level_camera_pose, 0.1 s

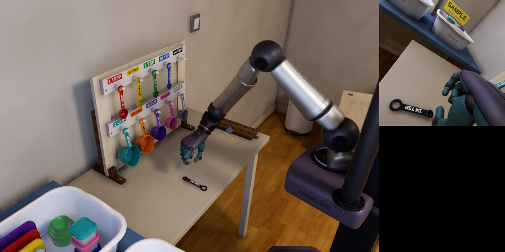R 16 816 1037, -15 98 -16, -72 -22 -66, 12, tips 17 28 106, 17 66 108, 6 43 74, -10 40 66, -22 39 59. Base. Camera 904, 1 52 85, 100 -1 0
R504704509485598484428478434012t500500500i500500500m500500500r500500500l500500500 B500500500

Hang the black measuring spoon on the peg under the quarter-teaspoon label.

R505711506496600495438494422012i500501500m500501500r501500500
